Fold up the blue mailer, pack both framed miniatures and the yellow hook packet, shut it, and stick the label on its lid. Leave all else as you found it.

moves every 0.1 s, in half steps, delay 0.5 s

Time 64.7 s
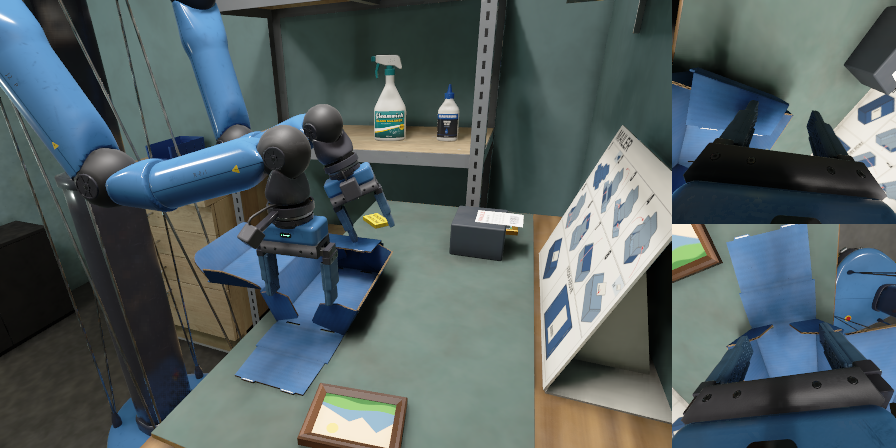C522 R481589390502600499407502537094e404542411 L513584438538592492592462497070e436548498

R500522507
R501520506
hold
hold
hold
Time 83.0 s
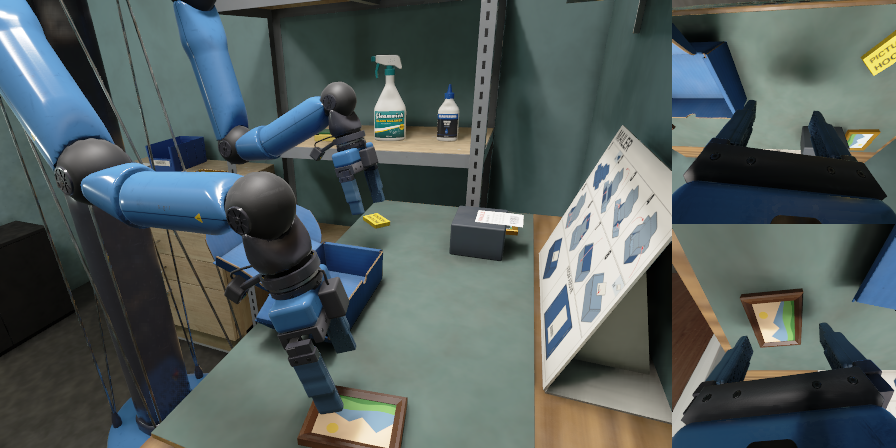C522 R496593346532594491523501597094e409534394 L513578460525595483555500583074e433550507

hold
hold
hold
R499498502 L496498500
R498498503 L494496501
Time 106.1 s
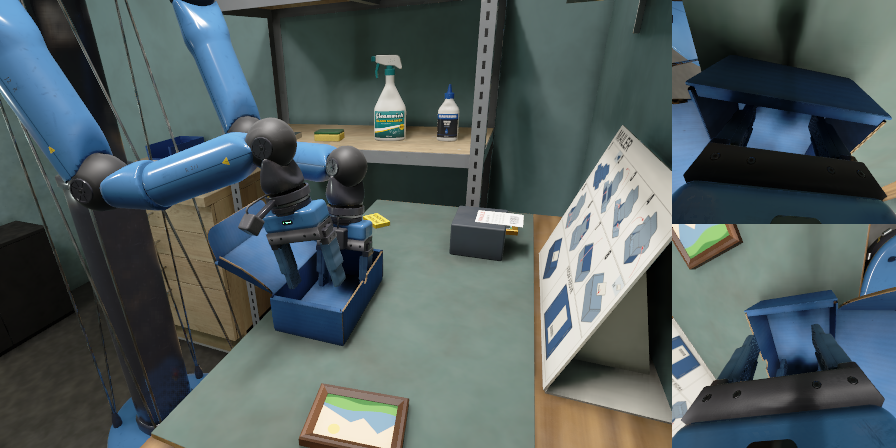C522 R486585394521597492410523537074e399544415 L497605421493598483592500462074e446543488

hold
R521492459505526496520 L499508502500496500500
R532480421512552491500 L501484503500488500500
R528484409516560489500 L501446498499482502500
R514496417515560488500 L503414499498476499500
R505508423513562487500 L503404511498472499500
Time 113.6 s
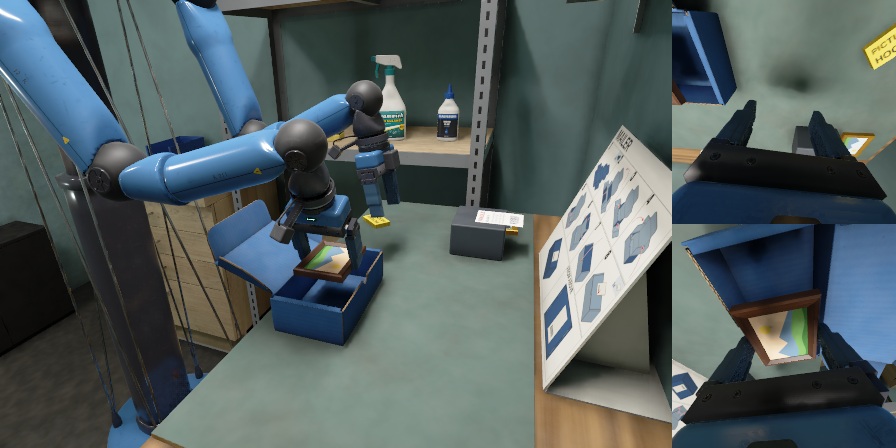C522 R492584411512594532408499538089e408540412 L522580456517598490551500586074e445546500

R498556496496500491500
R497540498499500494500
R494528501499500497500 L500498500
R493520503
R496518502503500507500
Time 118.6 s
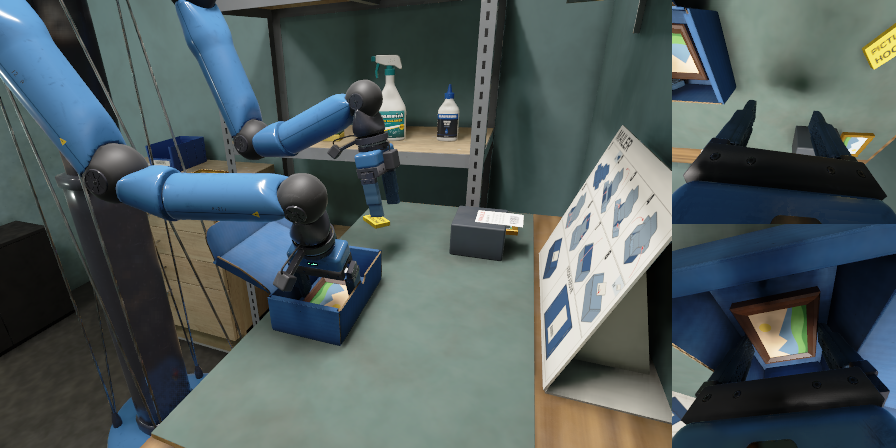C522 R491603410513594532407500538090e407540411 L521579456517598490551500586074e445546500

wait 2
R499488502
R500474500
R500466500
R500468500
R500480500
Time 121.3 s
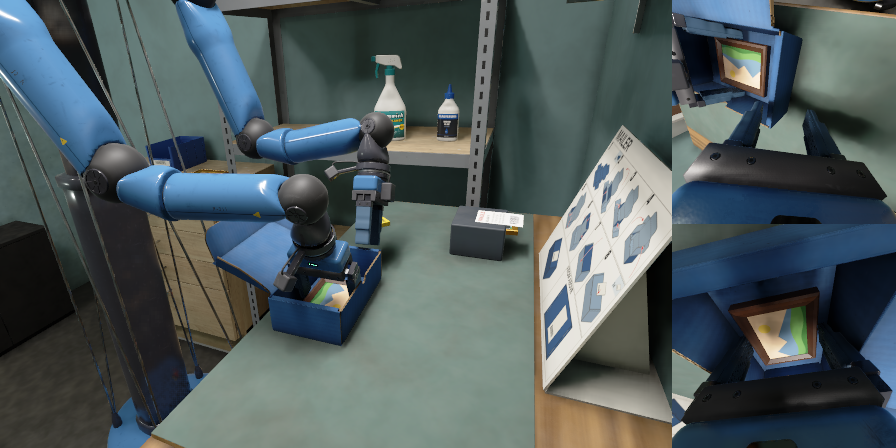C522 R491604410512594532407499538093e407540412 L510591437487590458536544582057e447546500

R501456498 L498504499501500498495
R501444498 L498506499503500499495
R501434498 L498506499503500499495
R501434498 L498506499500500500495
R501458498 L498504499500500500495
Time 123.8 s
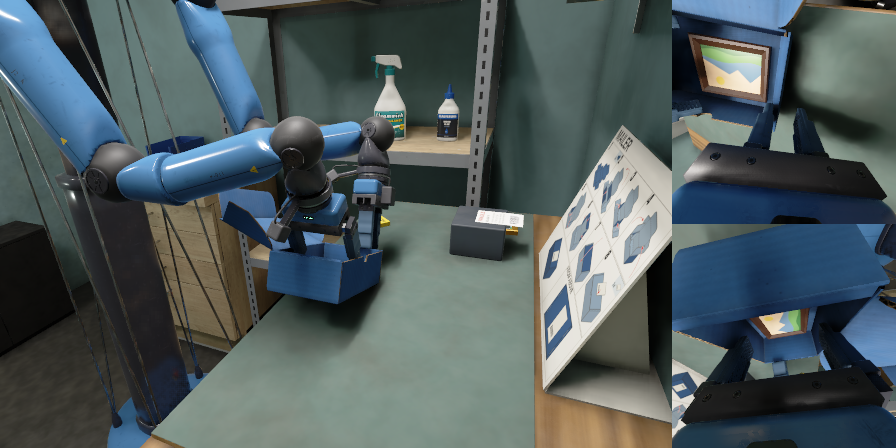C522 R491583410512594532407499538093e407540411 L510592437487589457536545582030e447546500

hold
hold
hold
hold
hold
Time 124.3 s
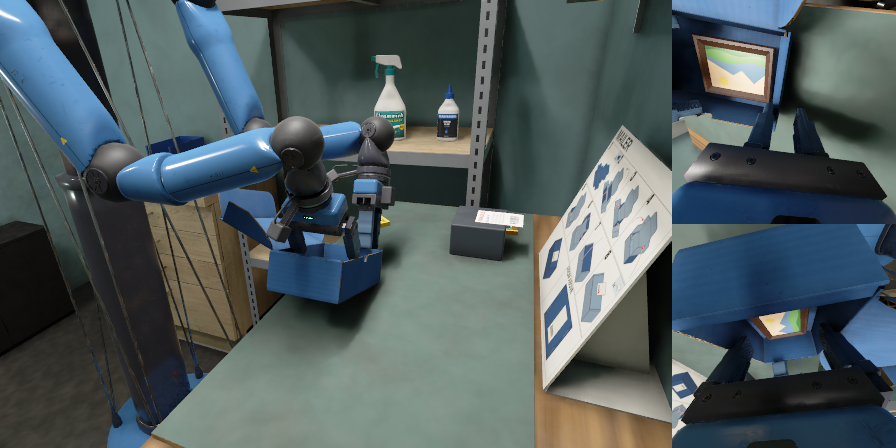C522 R491583410512594532407499538093e407540411 L510592437487589457536545582030e447546500

hold
hold
hold
L498506499
L496506495
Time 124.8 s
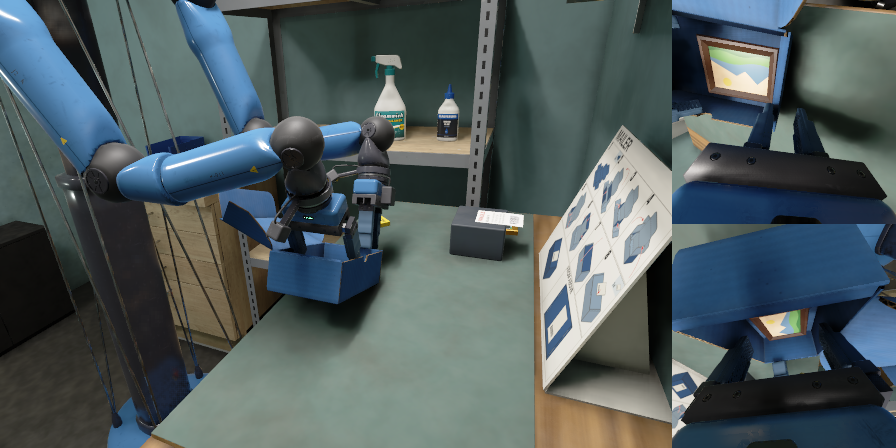C522 R491583410512594532407499538093e407540411 L510592437487589457536545582030e447546500

L495506492
L495506492
L497508493
L497508493
L495510492
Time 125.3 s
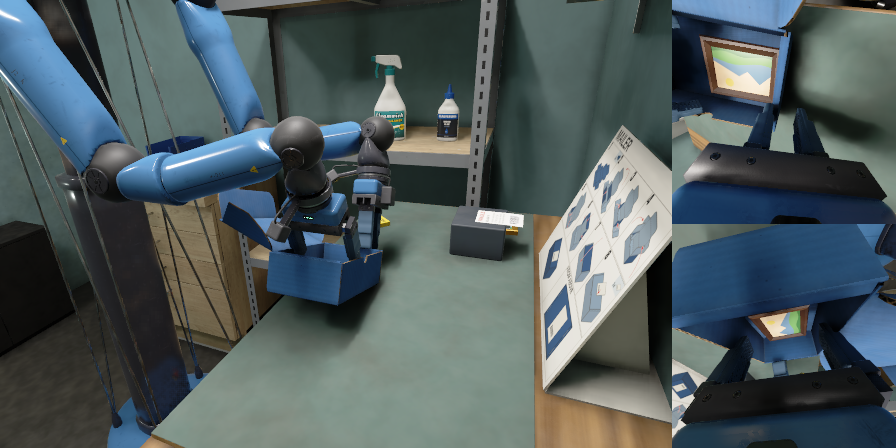C522 R491583410512594532407499538093e407540411 L510592436487589457536545582030e447546500

L495510492
L497510493
L497510493
L497510493
L496510495
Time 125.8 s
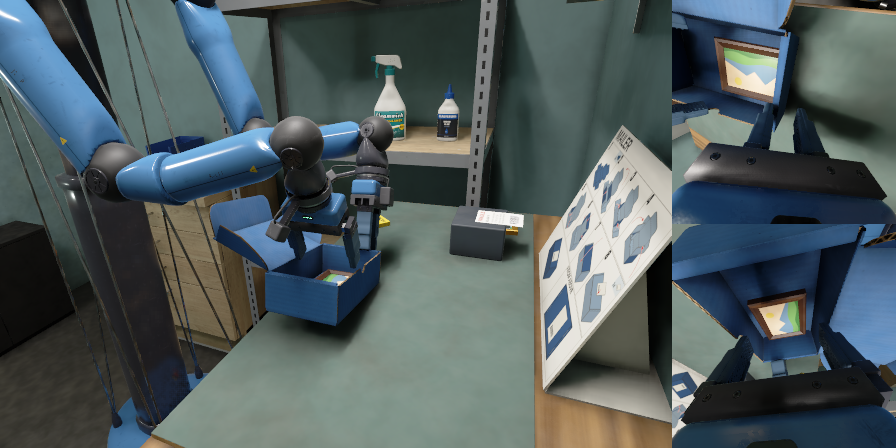C522 R491583410512594532407499538093e407540411 L509592434487589456536545582030e447545499

L498510496
L498510496
hold
hold
hold
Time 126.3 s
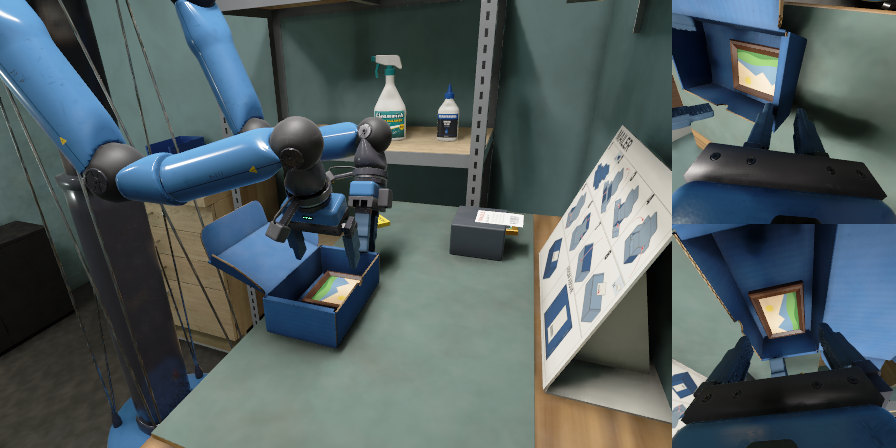C522 R490583410512594532407499538093e407540411 L508592431487589456536545581030e447545498

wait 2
R506522506501502498495
R511544512
R511552512
R508550510
R505548508498502499495
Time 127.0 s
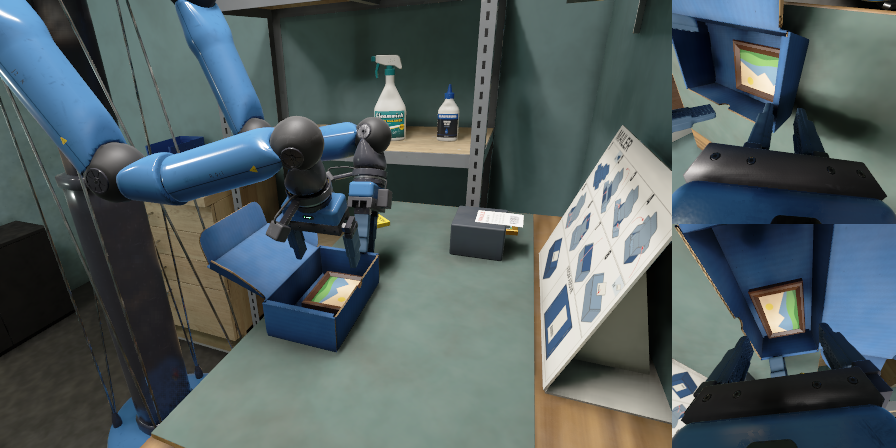C522 R491583411512594532407499538093e407540411 L507592431487589457536545582030e447545498

R504544505
R502536504500500500495
R502526501
R501514498500500500495
R499508497
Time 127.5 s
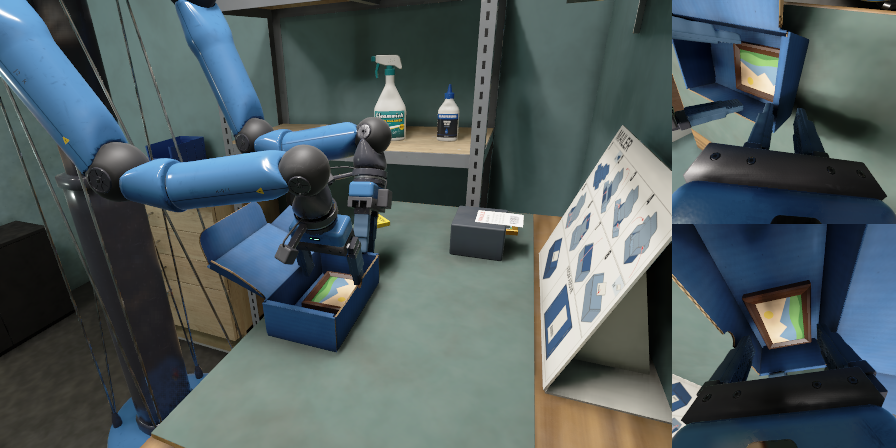C522 R493595413513594532408500539084e407540412 L507592431487589457536545582030e447545498

R496508491
R493508484
R491508480500500500500
R489508479
R489508479
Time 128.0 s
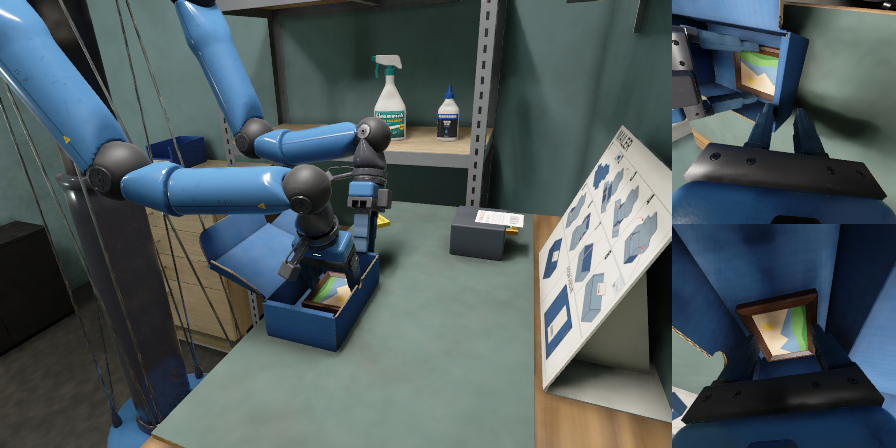C522 R493601414514594532408500539074e408540413 L507592431487589456536545582030e447545498

R491508480
R489508479
R489508479
R488508481
R490508482
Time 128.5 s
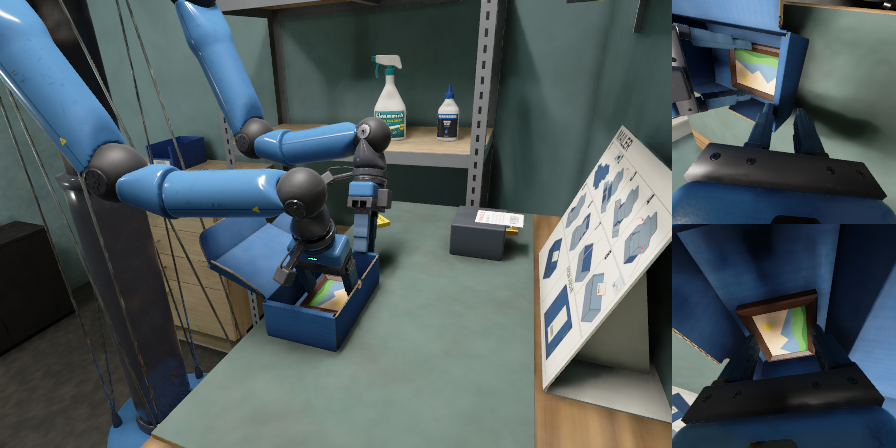C522 R491601410514594532408500539074e407540412 L507592431487589456536545582030e447545498

R494508487
R498506492
R499496494
R499480494
R500456496
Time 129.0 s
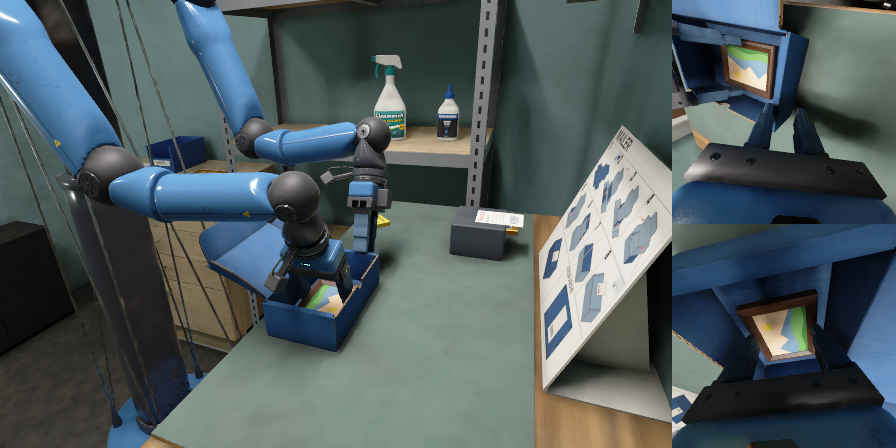C522 R489601406514594532408500539074e405541410 L507592431487589456536545582030e447545498

R499438494
R498428492
R498428492
R499456494
hold
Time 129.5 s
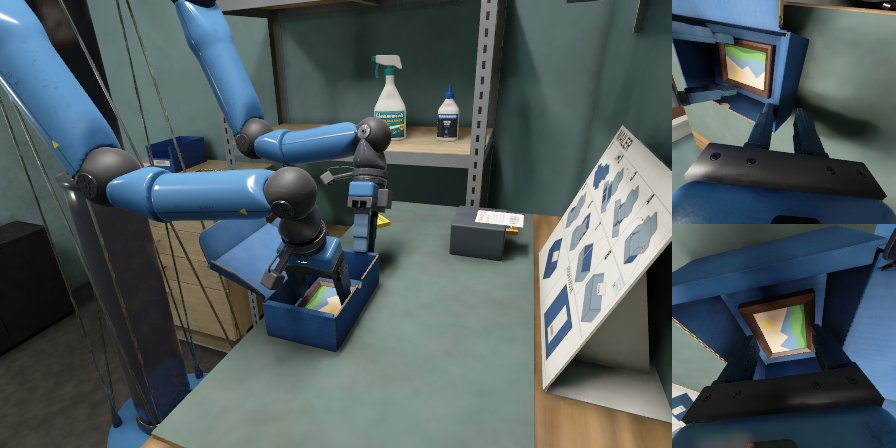C522 R488598405514594532408500539074e404541410 L507592431487589457536545582030e447545498

R503500499
R503500499
hold
hold
hold
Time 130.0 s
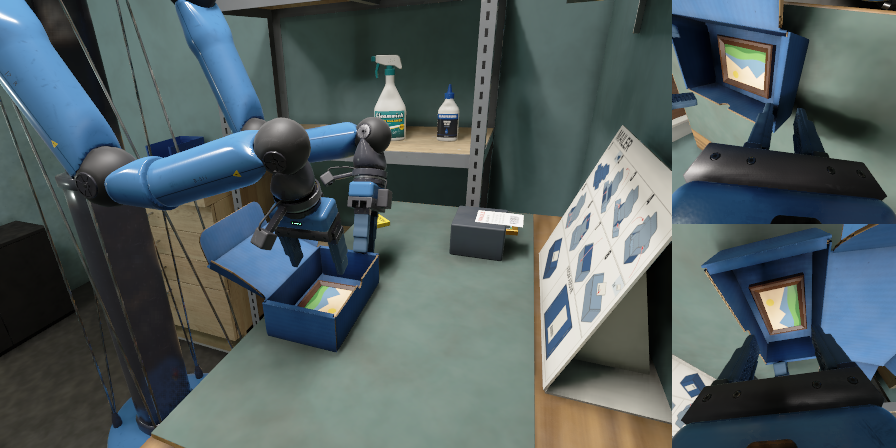C522 R487582403514594531408501539074e405541409 L507592431487589457536545582030e447545498

R501502498
R502502497
R504502498
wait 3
R495486485499528502500 L500490500504498498500
R487474471499554506500 L501466506505496496540
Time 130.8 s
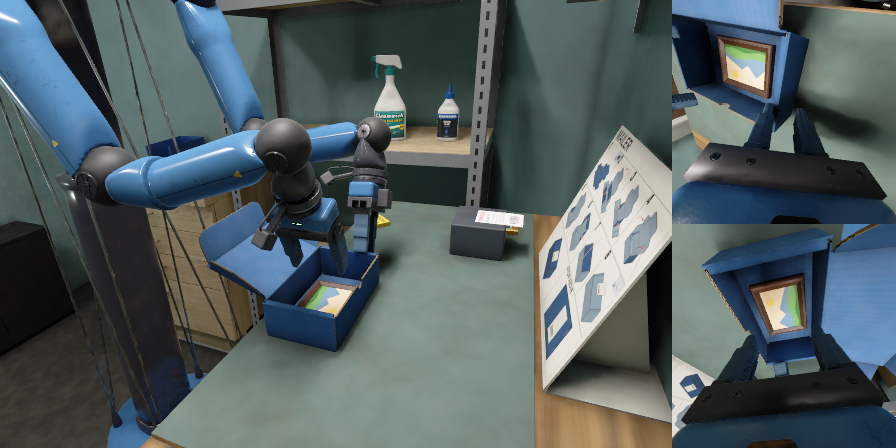C522 R488582403514594532408500539074e405541409 L507592431487589457536545582030e447545498

R479480459499562506500 L512442519507496493540
R474494451499562506500 L522434540508494491540
R474500451499562506500 L538456564507494493540
R478500456499562506500 L551488581507494493540
R480500460499562506500 L557502587507494493540
R481500458499564506500 L557504590507494493534
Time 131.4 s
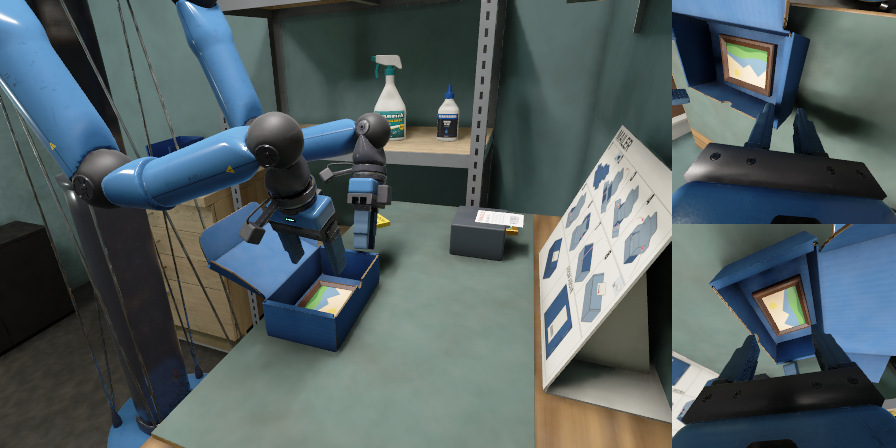C522 R487580400518594528418499557074e403542409 L508588431489590458536543583030e447545498

R480500457499564506500 L558504588508492491500
R478500456497562508500 L555502586511490490500
R477500457497562508500 L554502588512490489500
R479500459499562506500 L555502586510492487500
R480500457499562506500 L555502586509492489500
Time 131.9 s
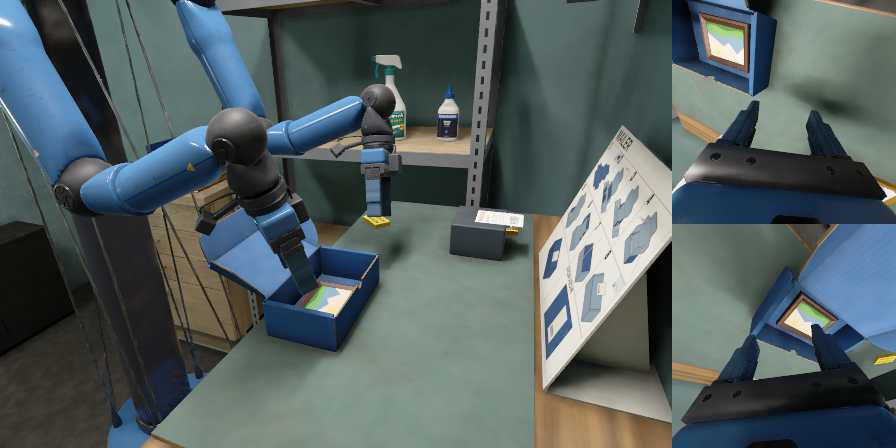C522 R480579387525596514465496593074e395545409 L519579449498593464534535587070e449545502

R482500461499558506500 L557502587511490490500
R489500477500536504500 L557502587512490489500
L555500586510490487500
L555500586510490487500
L554502588512490489500
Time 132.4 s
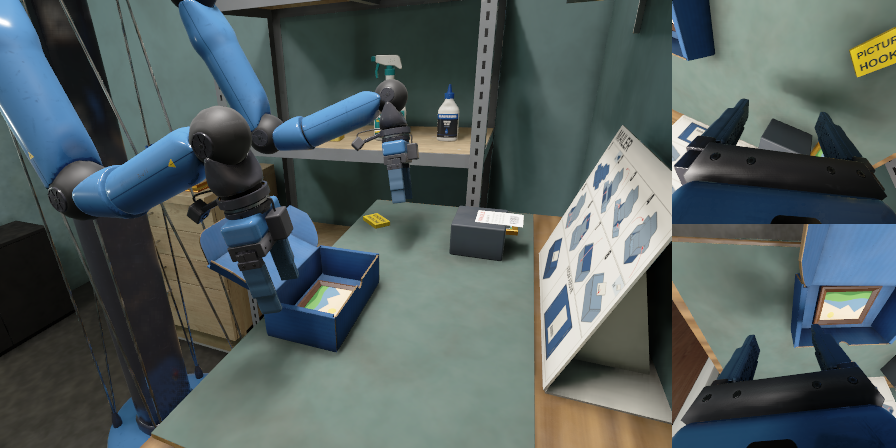C522 R474579375522598498525497597074e393546409 L534580473510595472530524592094e454544507

L556502589512490489500
L557502587510492487500
L555500586509492489500
L551500581511492490500
L532500548507494493500
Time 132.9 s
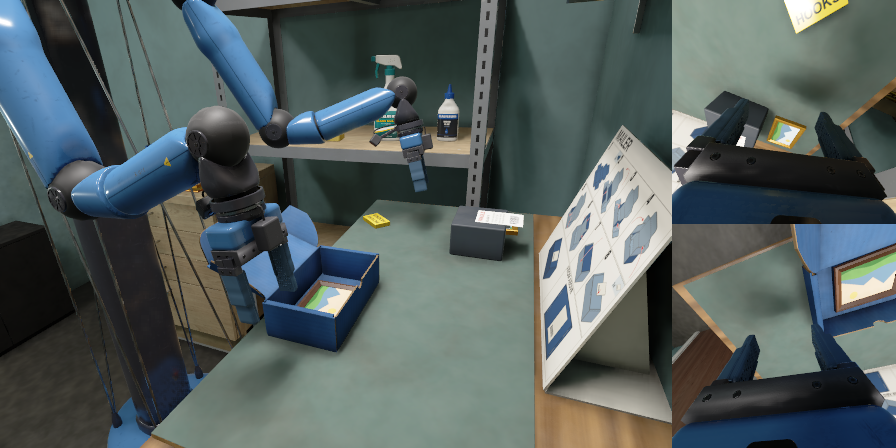C522 R472579370517598492551498586074e393546408 L550581497522596482523513596094e460542513

L509498515
hold
hold
hold
hold
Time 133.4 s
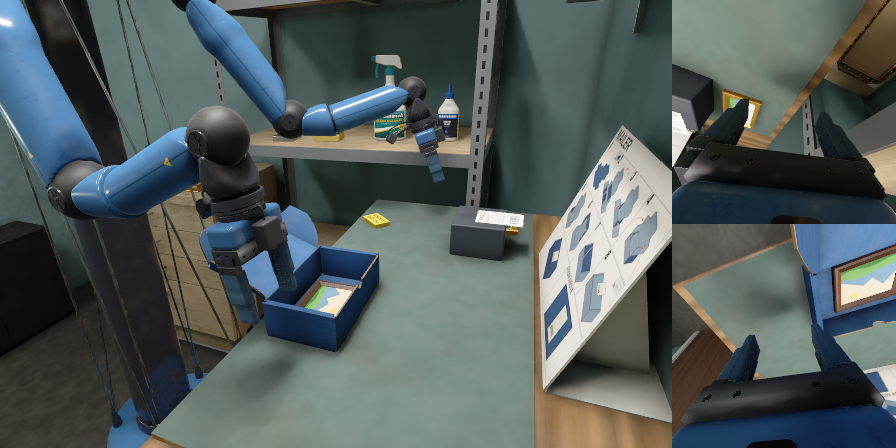C522 R472579370517598492551498586074e393546408 L565581521532594494516501599094e468537519

hold
hold
hold
R497498501 L498500499
hold
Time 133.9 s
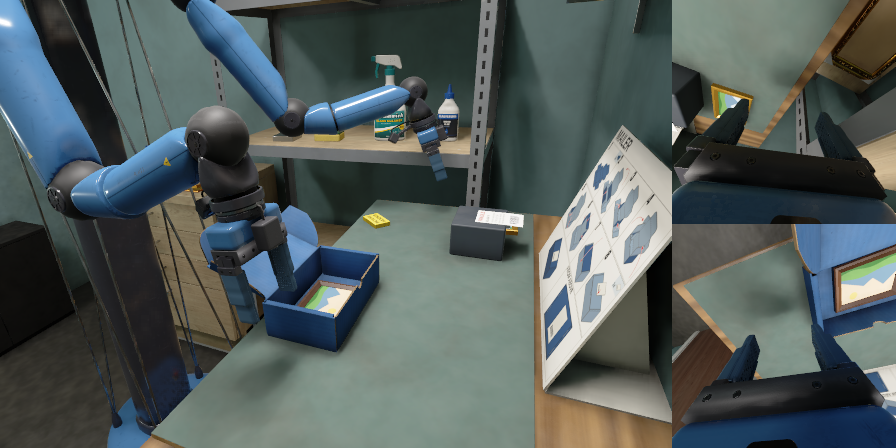C522 R472579370517598492551498586074e393546408 L567581523534594495515500599094e468537520

hold
hold
B500503495
B501511481
B502521464
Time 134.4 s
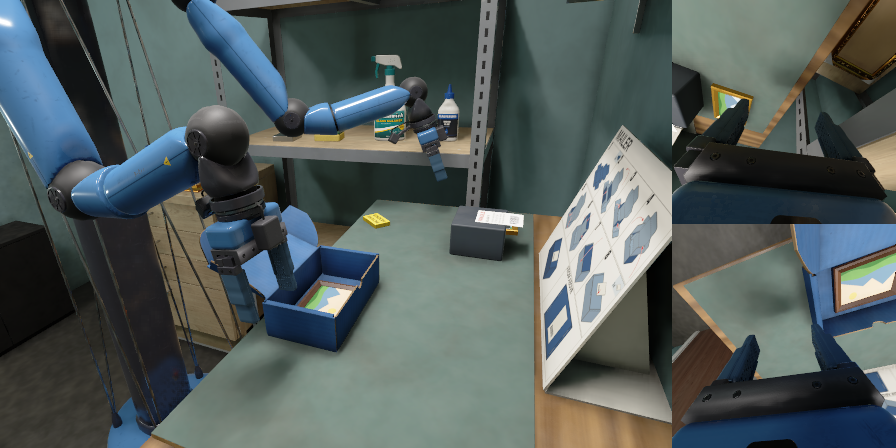C522 R472579370517598492551498586074e393546408 L567581523534594495515500599094e468537520

L503502502 B503529450
R504498505 B503532444
B504531446
B503526455
B502516470
hold
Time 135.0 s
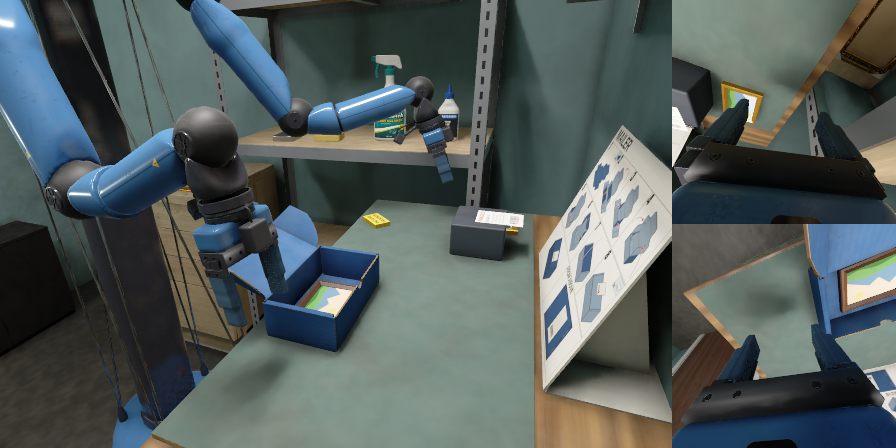C522 R467579367517598491556498583074e392546411 L571581515534594493521500598094e473537518

hold
hold
hold
hold
hold
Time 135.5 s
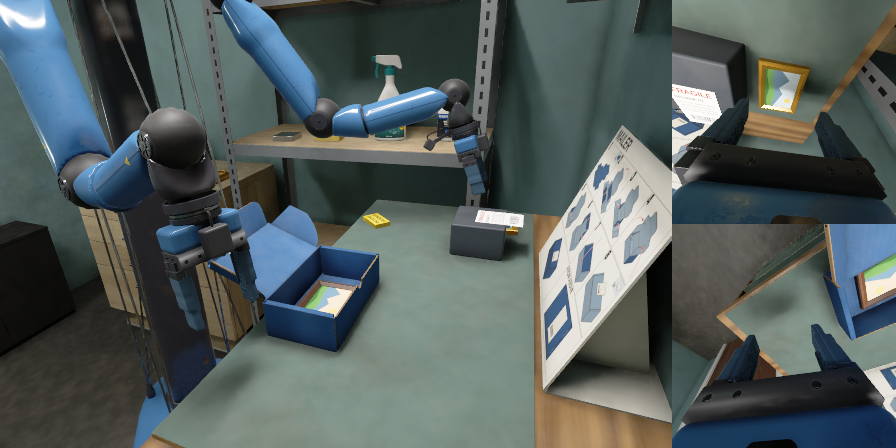C522 R457578365515598488569499572074e389546420 L585582492531594487537500593094e488537511

hold
hold
hold
hold
hold
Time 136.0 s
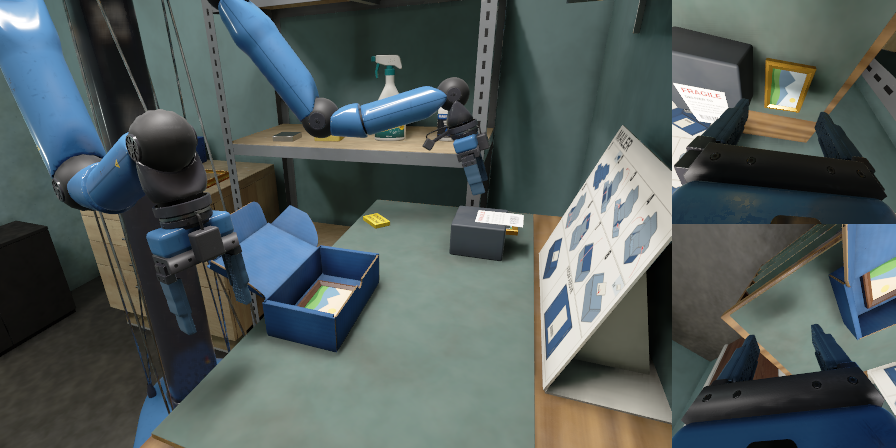C522 R455578364515598488570498572074e388546420 L584581491532594487538500593094e487537511

hold
hold
hold
hold
hold
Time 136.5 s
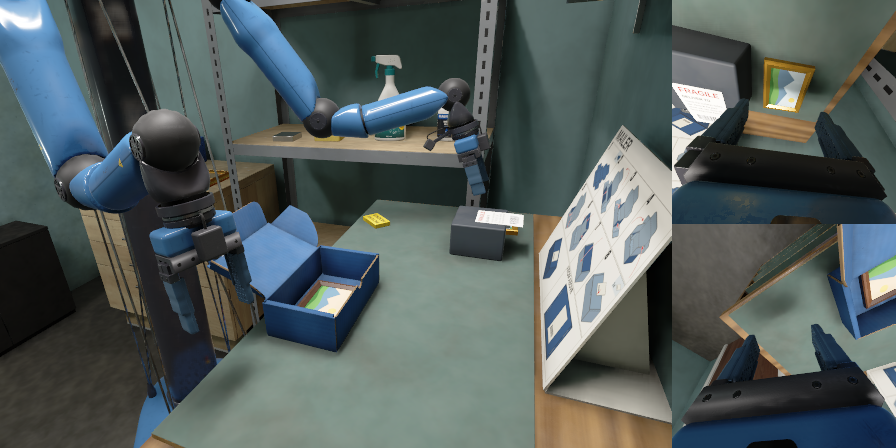C522 R455579364515598488569498572074e389546420 L584581491532594487538500593094e488537511

L510526495
L524554491500498500500
L528566489
L528564489
L521556492
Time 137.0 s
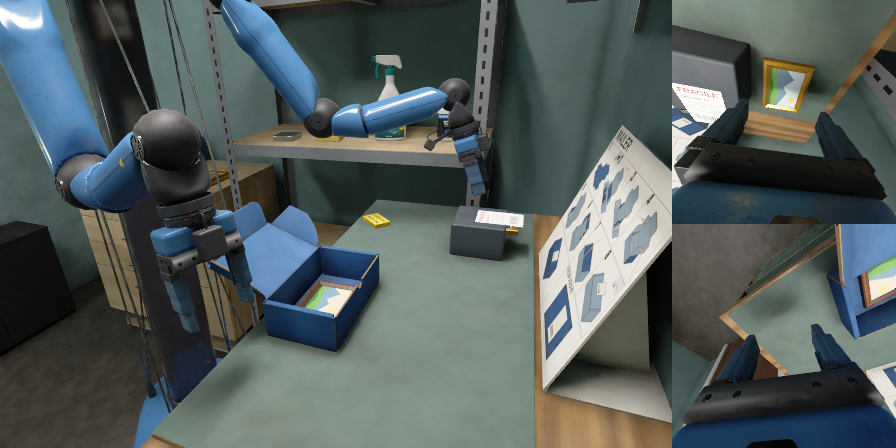C522 R456578365515598488569498572074e389546420 L584581491531594487538500593094e488537511

L515548495501498498500
L507538497
L501528498
L500516500
hold
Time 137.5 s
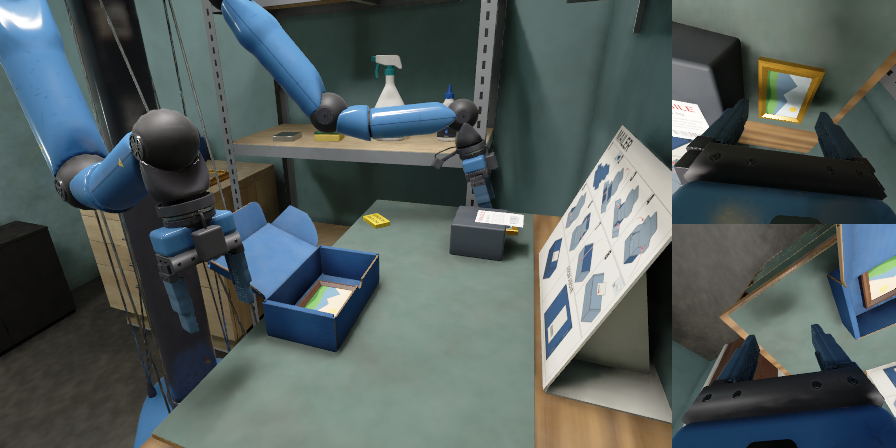C522 R456578364515598488569498572074e388546420 L590595489531594487537500593094e493533509

hold
hold
hold
L500500500500500500495
hold
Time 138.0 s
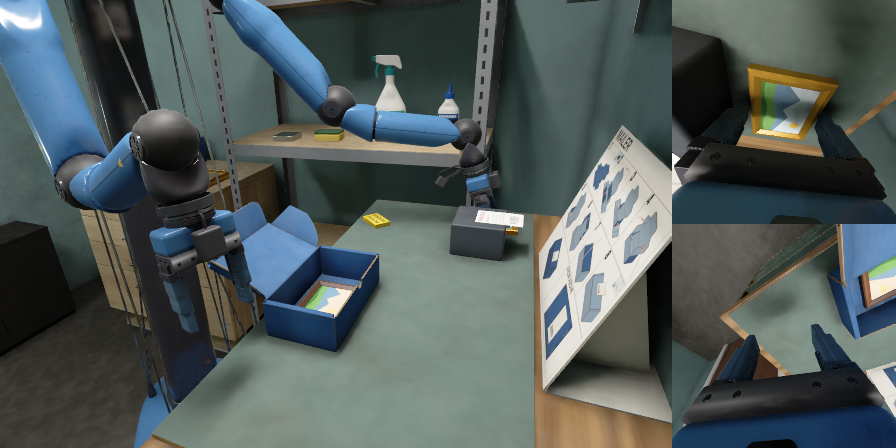C522 R455578364515598488569498572074e389546420 L592604488532594488536500593094e497530508

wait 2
L497498501498500499495
hold
L500500500500500500495
L500500500500500500504
L502482504
L505454510
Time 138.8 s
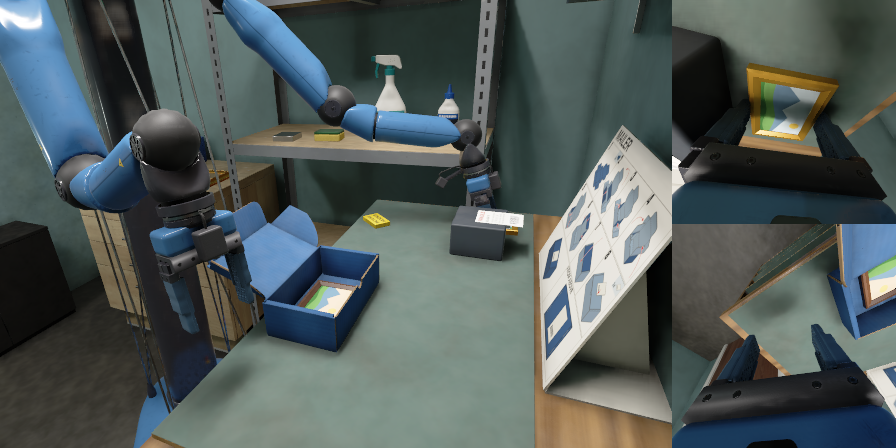C522 R456578364515598488569498572074e389546420 L592604488532594488536500593089e497530508

L507424511
L505406508
L490406494500504500500
L470420477502514501500
L448446458502524501500
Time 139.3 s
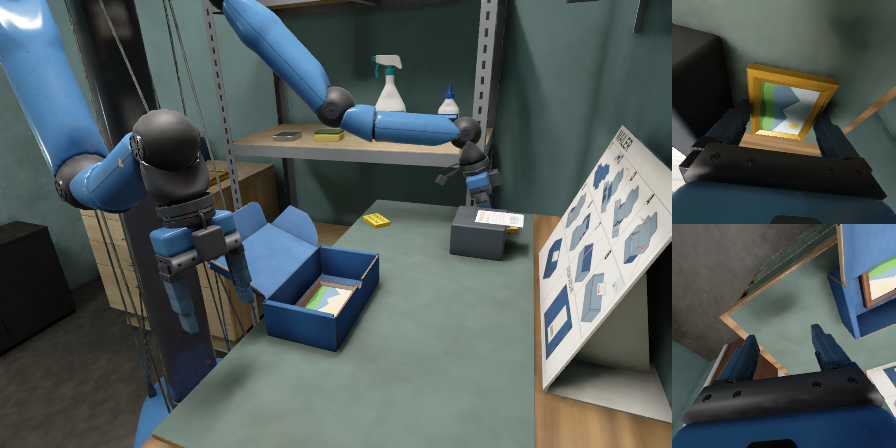C522 R456579364515598488569498572074e389546420 L592602489532594488536500593089e496530509

L430476442499530502500
L421496434499534502500
L417500432500538500500
L416500434500538500500
L416500434499536502500
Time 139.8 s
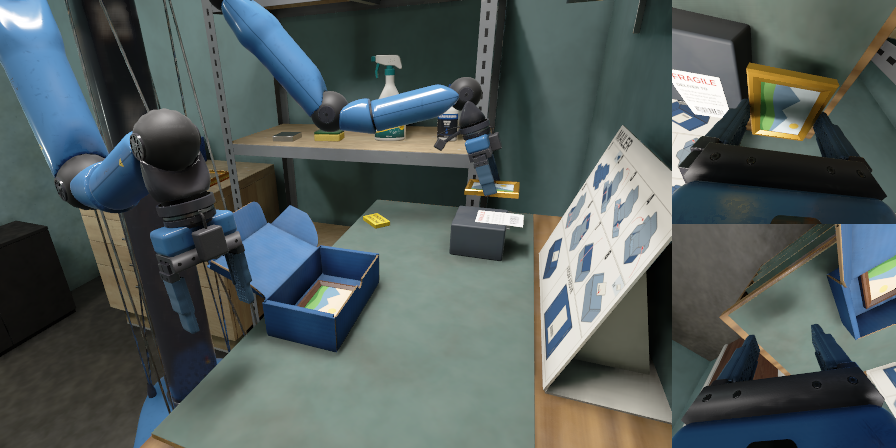C522 R456578365515598488569498572074e389546420 L589579487532594486543499590089e493533509

L419500433499536502500
L419502433500536500500
L416502434500536500500
L416500434499536502500
L418498435499538502500
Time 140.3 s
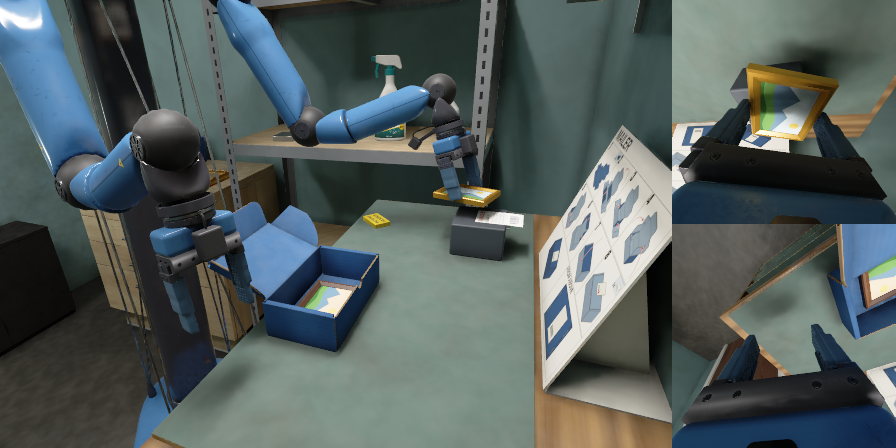C522 R456578364515598488569498572074e389546420 L567577469525594476570500572089e479541506

L418498435500538500500
L418500435500536500500
L420500436499536502500
L420500436499536502500
L418502435500536500500
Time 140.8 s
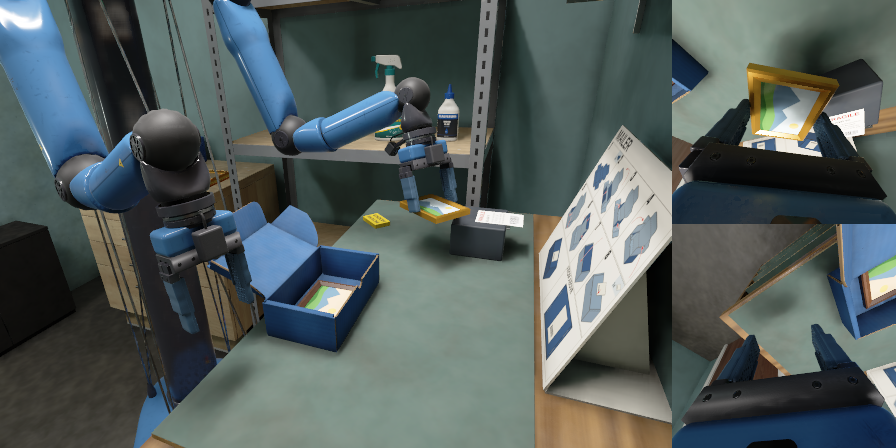C522 R456578364515598488569498572074e389546420 L544578451515594469590500544089e468546504

L418506435500536500500
L420510436499536502500
L420512436499534502500
L420514436499534502500
L421516437500536500500
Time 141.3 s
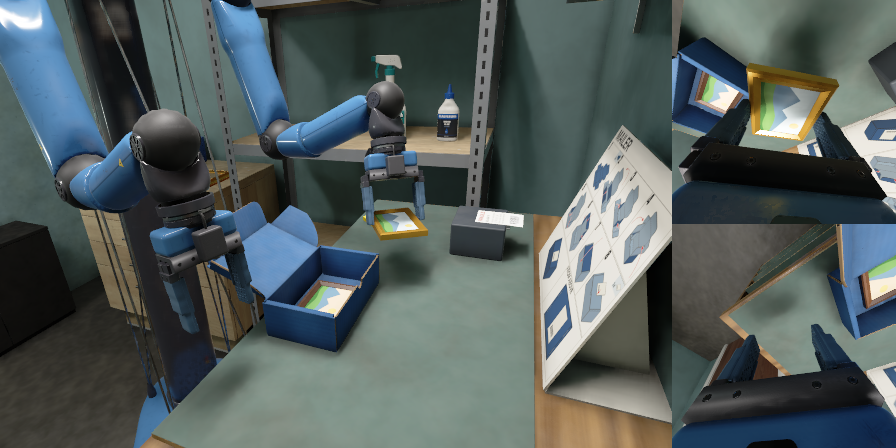C522 R456578364515598488569498572074e389546420 L521578433504594466599500510089e461547501

L421518437500536500500
L439514450499526502500
L472504478497512501500
hold
L501498503500500500500
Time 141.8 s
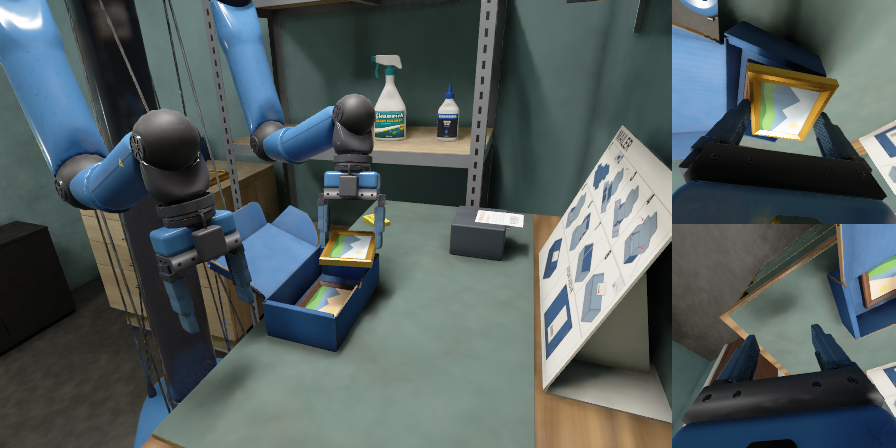C522 R456578364515598488569498572074e389546420 L499582415492594467597500476089e457547496

hold
hold
hold
L503524499498500496500
L506548501496498491500
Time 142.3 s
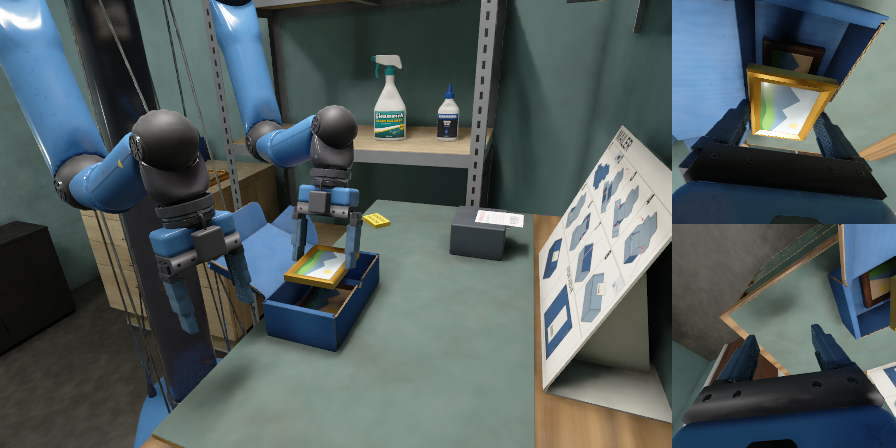C522 R455579364515598488569498572074e389546420 L489584407487594468592500461089e455546492

L505550503496498491500
L503538502497500493500
L500528504498500496500
L495518504
L494514501500500500500
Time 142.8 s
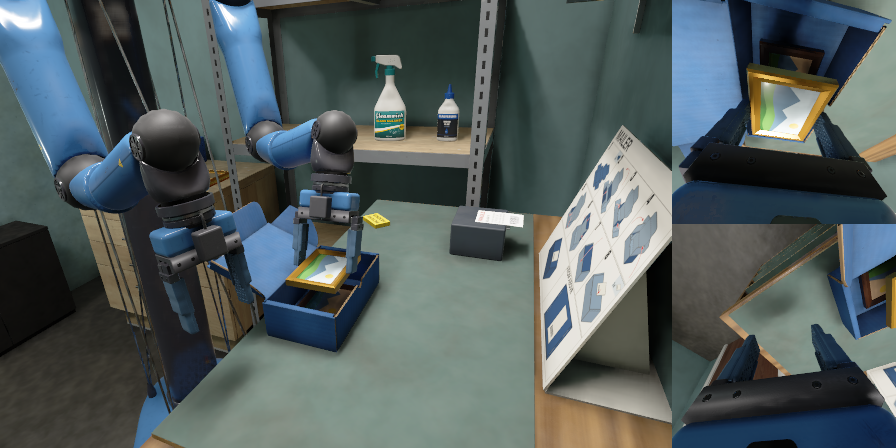C522 R455579364515598488569498572074e389546420 L489588407488594468592498461089e455546492

L497516501501500503500
L499518502503500507500
L500516500505500510500
L500510500504500509500
hold
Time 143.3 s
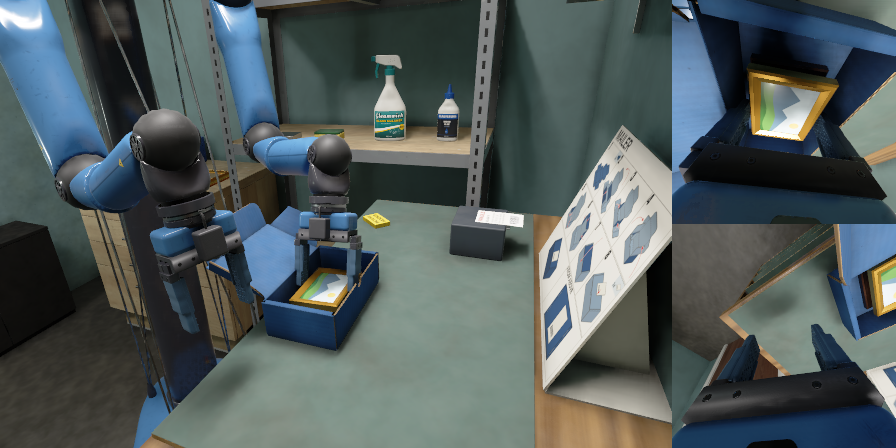C522 R456578364515598488569498572074e389546420 L489597407493594466592493462089e452548496

hold
hold
hold
L497500501500500500510
L498500499500500500503
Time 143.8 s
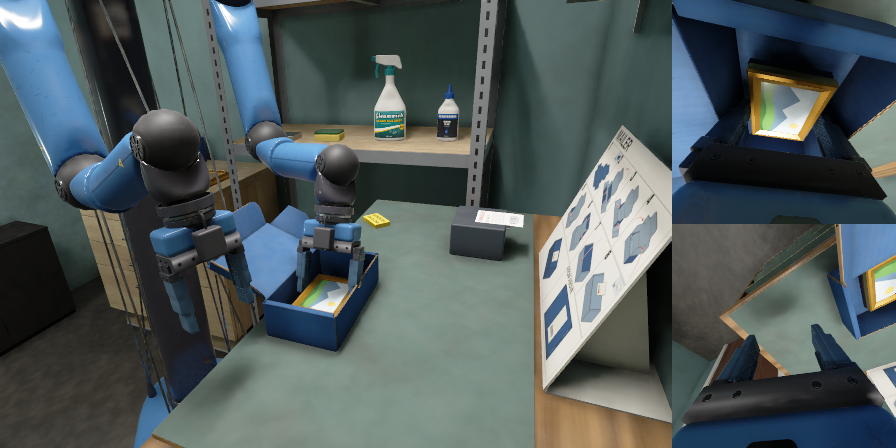C522 R456579364515598488569498572074e389546420 L489600407487594469592500461089e454547493

L500500500
hold
hold
hold
hold
hold
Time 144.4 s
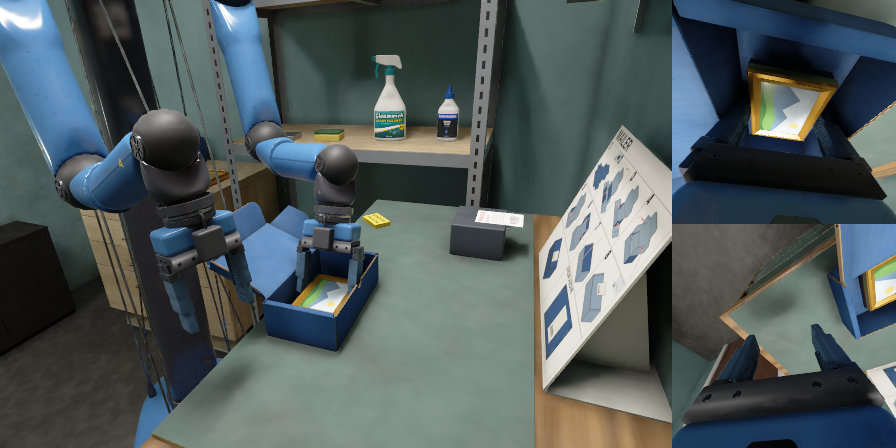C522 R456578364515598488569498572074e389546420 L489600407487594469592500461093e454547494

L500488500
L500476500
L500470500
L499474502
L500484500
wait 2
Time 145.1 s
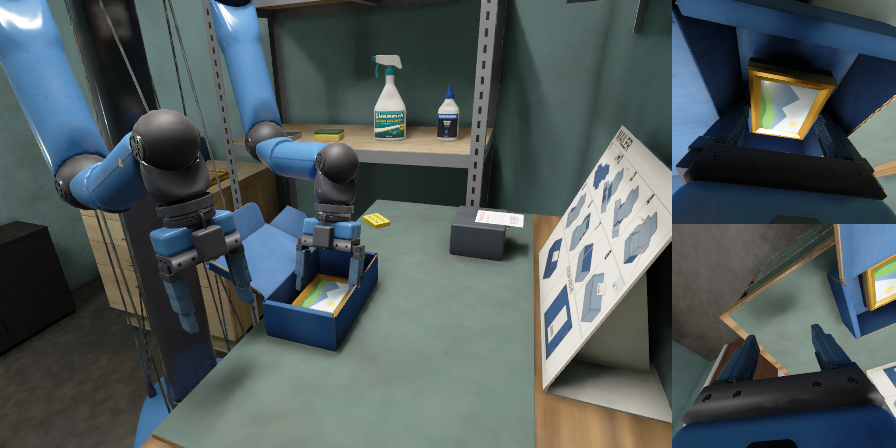C522 R456578364515598488569498572074e389546420 L489599407487594469592500461092e454547493

hold
hold
R473500471497500501500 L500462500503496499500
R451500446 L504430505506492499495
R463500461 L526440526507490500500
L553468552507490500500
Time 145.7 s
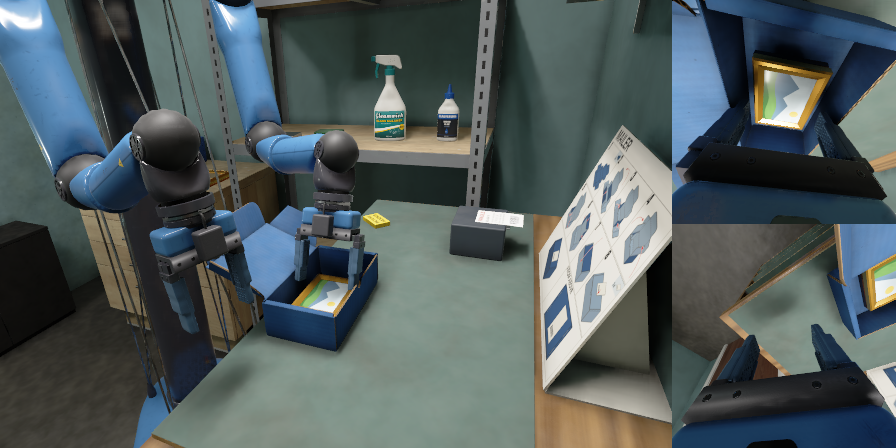C522 R456578364515598488569498572074e389546420 L489595407487594469592500461092e455547493

L569486567508490498495
L577496573510490499500
L577498573510488499495
L574498570511484497500
L573498569511484497495
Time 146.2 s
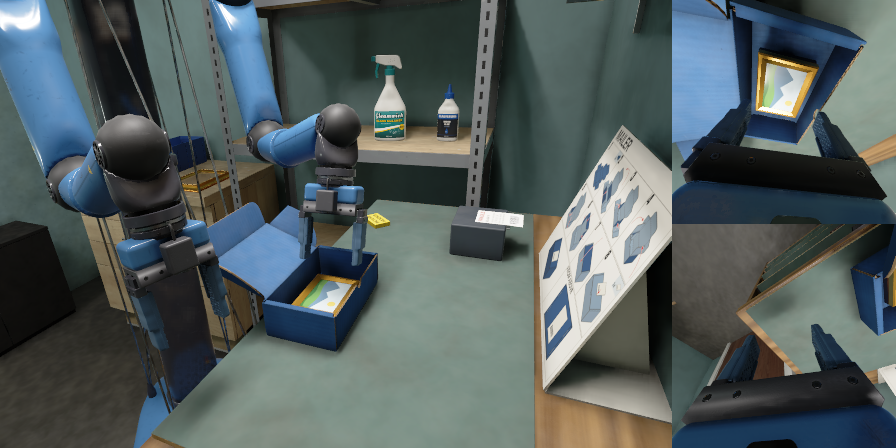C522 R448579357515598487569499572074e386546418 L493583411489595472594501467087e456546492

L573498569513484498500
L574496570513484498500
R500500500499500502500 L576496571511486497500
L575498572512486496500
L575498572514484497500
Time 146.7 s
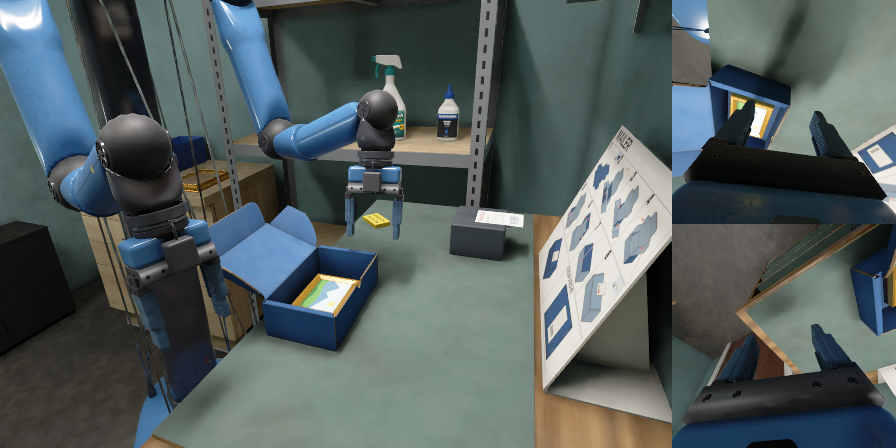C522 R449579357515598487569499572074e386546418 L514582431493598479598502479072e461546496

R500498500 L573498571513484498497
L573496569511484497500
L574496570511484497497
L569496564511486497500
L541498540508492498500
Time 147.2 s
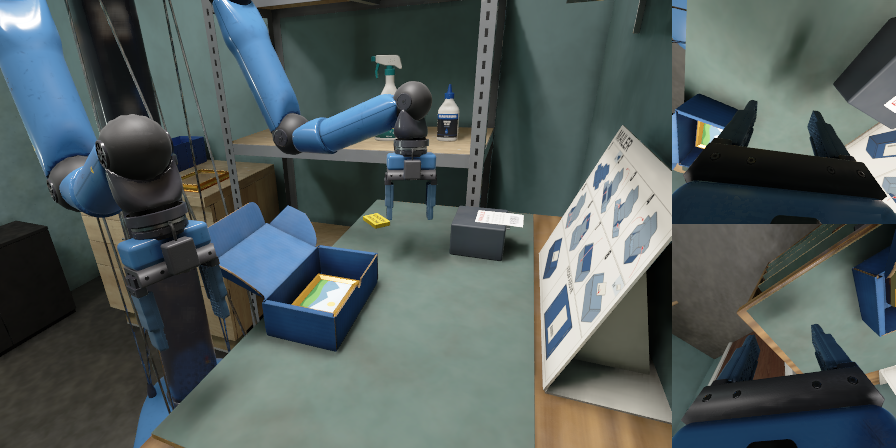C522 R449579357514598486569500572074e386546418 L535582450497599489600502493072e470544498

L513498513
hold
L498498499
hold
hold
